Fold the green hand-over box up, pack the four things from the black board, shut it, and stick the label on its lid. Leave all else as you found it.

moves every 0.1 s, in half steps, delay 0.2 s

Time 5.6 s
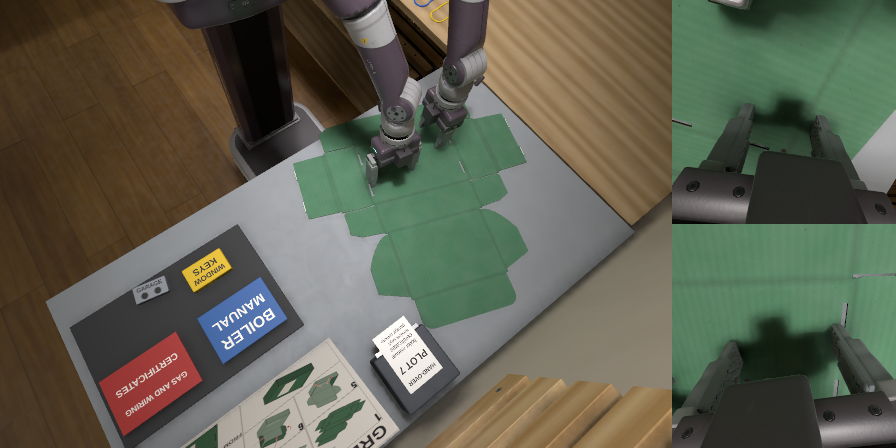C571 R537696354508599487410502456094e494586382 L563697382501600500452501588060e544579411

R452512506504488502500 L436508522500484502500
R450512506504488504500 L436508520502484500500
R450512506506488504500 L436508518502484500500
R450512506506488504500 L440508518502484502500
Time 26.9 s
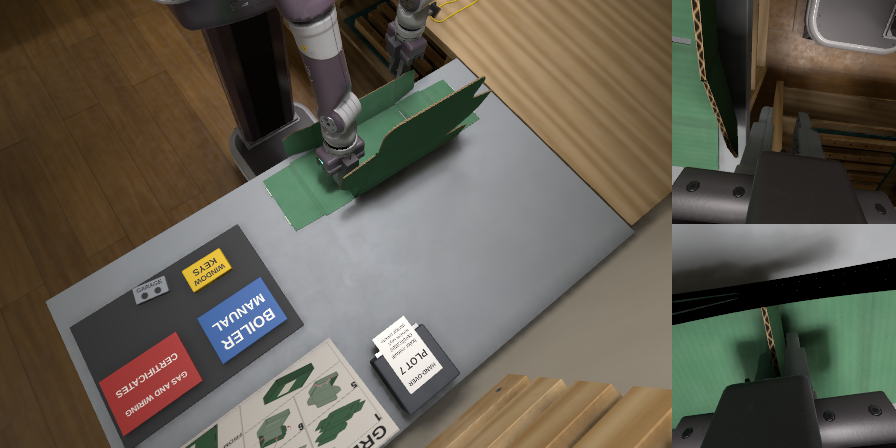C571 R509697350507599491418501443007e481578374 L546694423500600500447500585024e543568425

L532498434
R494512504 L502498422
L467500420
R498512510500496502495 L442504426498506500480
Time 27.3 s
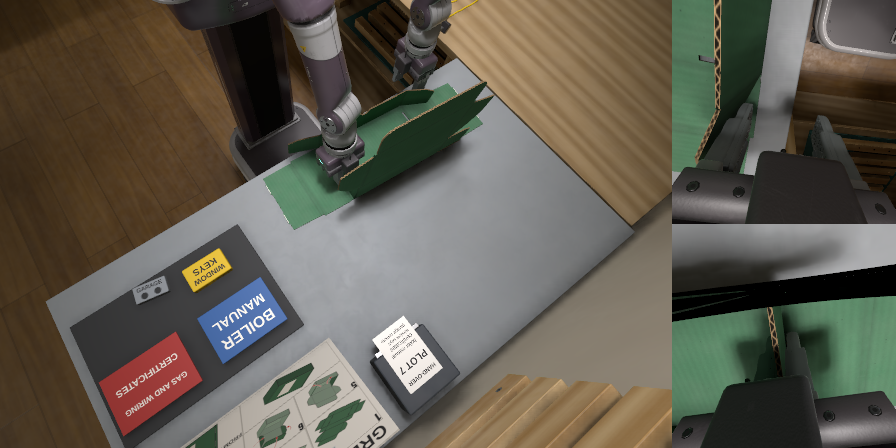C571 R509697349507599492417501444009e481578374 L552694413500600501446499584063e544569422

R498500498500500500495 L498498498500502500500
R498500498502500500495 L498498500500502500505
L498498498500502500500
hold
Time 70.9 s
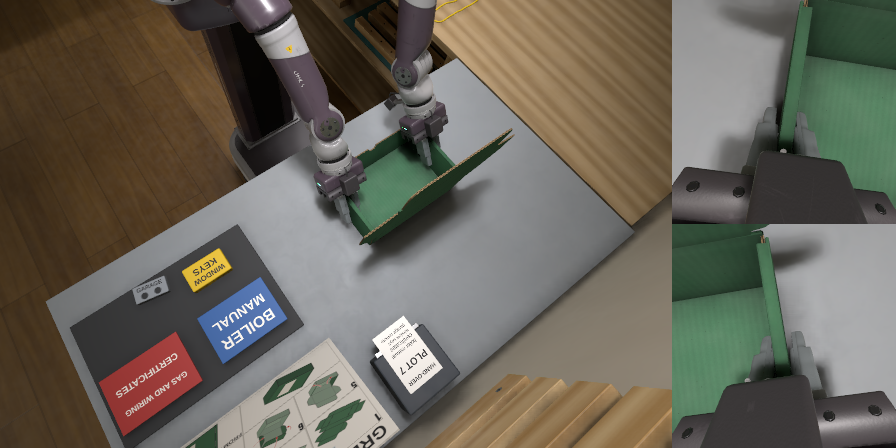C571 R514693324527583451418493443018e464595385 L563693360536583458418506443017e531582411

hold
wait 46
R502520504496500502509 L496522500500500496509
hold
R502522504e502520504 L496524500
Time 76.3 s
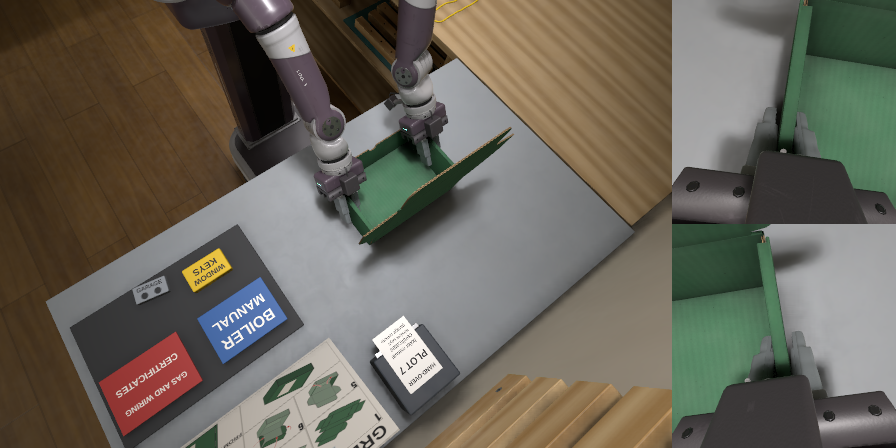C571 R514693324526583451418492443018e465594384 L563693360536583458418507444018e531582410

L496526500
hold
hold
hold
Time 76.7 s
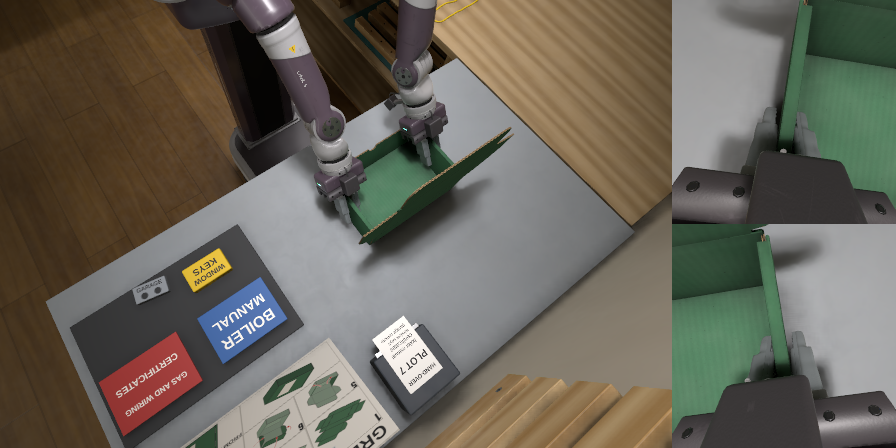C571 R514693324526583451418492443018e465594384 L563693360535584458418506444018e531582410

hold
hold
hold
hold
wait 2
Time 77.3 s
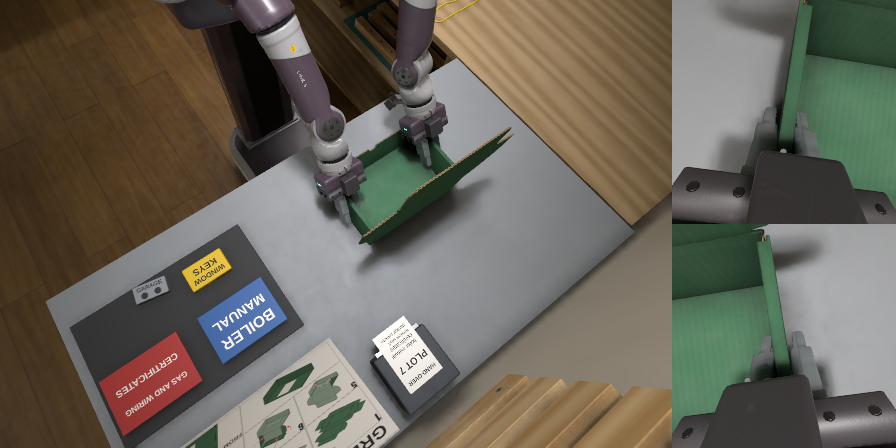C571 R514693324527583451418492443018e465594384 L563693360535584458418506444018e531582410

hold
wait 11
R502524502496502500505 L496526500498500496505
hold
R504524502496500500505 L496526498498500496505
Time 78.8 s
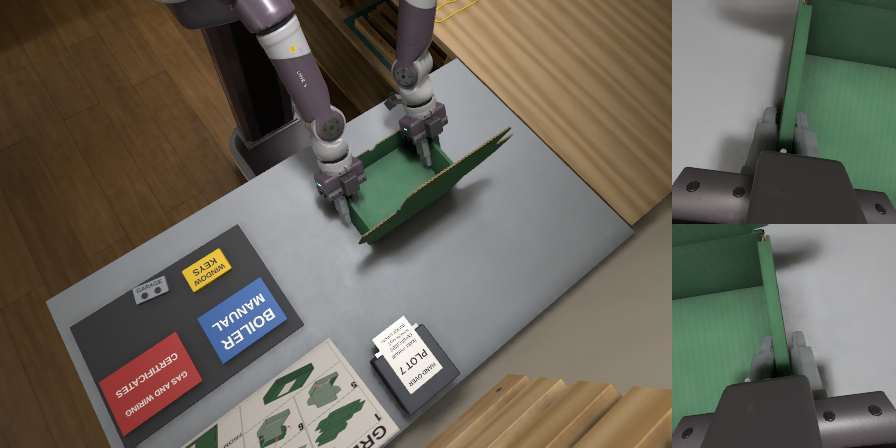C571 R514693324527583451418492443018e465594384 L563693360535584458418506444018e531582410

hold
R504524504494498502505 L496526498500502494505
hold
hold
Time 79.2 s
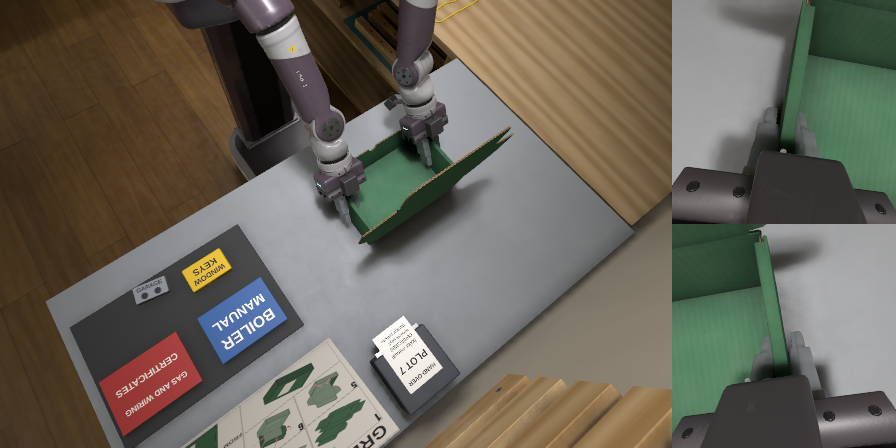C571 R514693324527583451418493444016e465594384 L563693360535584458418505443016e532582410

hold
hold
R504520504496500502515 L496522498498502494515
R504516504496500502507 L496518498498502494508
R502512502 L496514498
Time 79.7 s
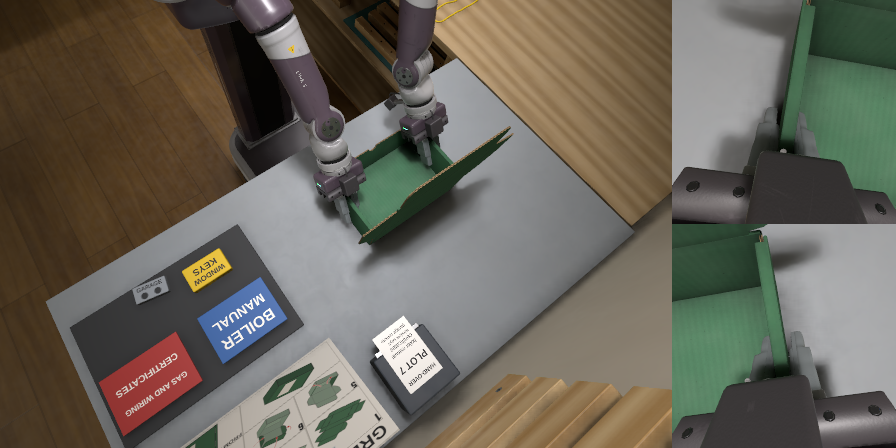C571 R514693324527583451418493443016e465594384 L563693360535584458418506443018e532582411

R502508502 L498510500
R502504500 L498506500
R500502500 L498502500
R500496500 L498500500
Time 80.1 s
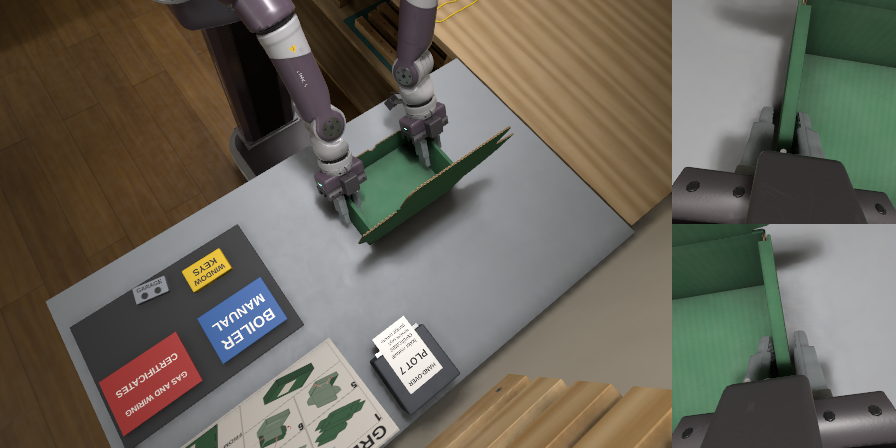C571 R514693325526583451418493443023e465594385 L563693360535584458417506444024e531582411

R500494502 L498498500
R500496502 L496498502
R500498502498500500500
R498500502 L498500502
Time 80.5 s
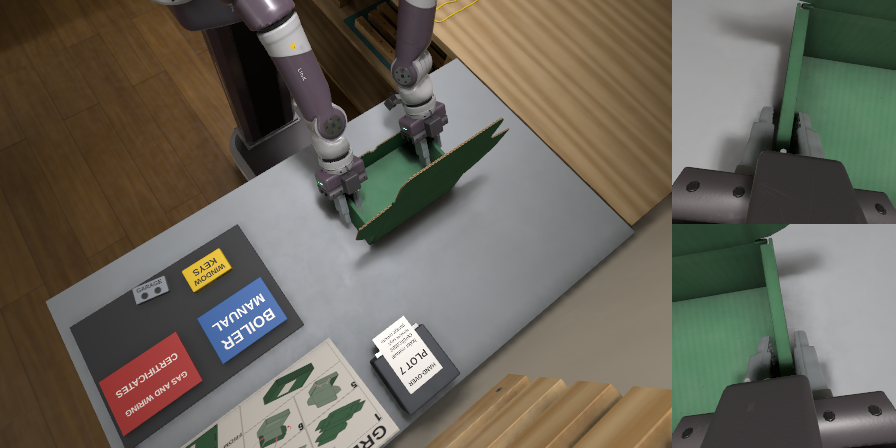C571 R515692325526583450418492443023e464593386 L563692360536583457418507444024e531581411

hold
hold
hold
hold
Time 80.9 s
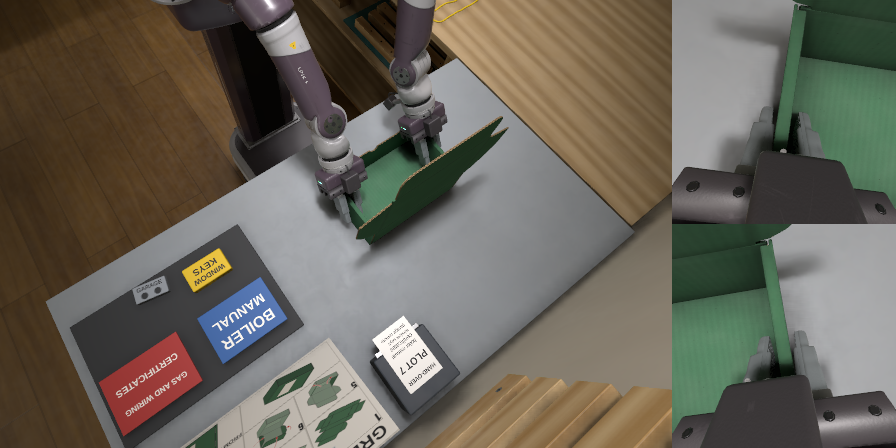C571 R515692325526582450418491443023e464594386 L563692360537583457418507443024e530581411

R496502502 L498500500
hold
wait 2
R496486506500500500516 L500482500500500500521
R496472508500500500521 L502460498
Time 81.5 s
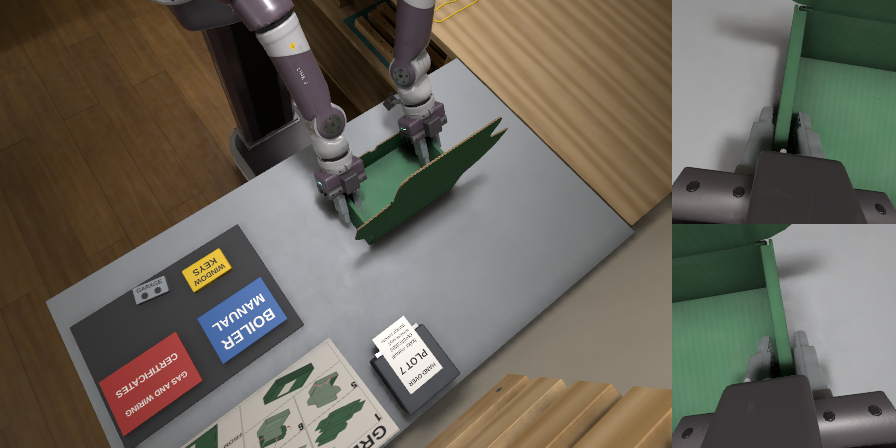C571 R514692325526582450418491443023e464594386 L562692360537583457418507443024e530581410

R496460508 L498430502
R496454508 L496412512502500498496
R494450508 L504420524506512492500
R494446508 L516442534512526488491
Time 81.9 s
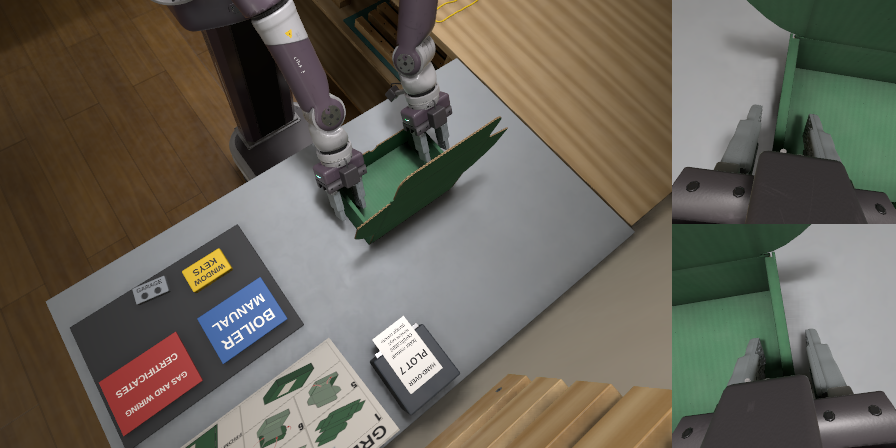C571 R514685326526582450418492443044e462587388 L562679361537583457418508444043e529569414

R496444506 L528466548520538482500
R494446504500500502497 L536482556526548476496
R486456498 L540490560528552474500
R476464492500500500495 L540492562528554474500
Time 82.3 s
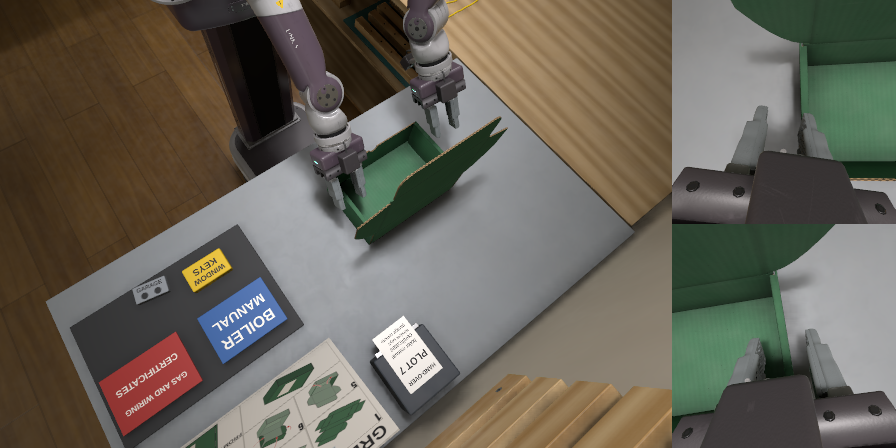C571 R512673327526582450418491443041e461576389 L567670370536583459408525469030e532560420

R464474486 L540490560526554474500
R458482478500500500494 L538490560526552472500
R454488474 L538492560528552472500
R452490472500500500495 L540492560528552474500
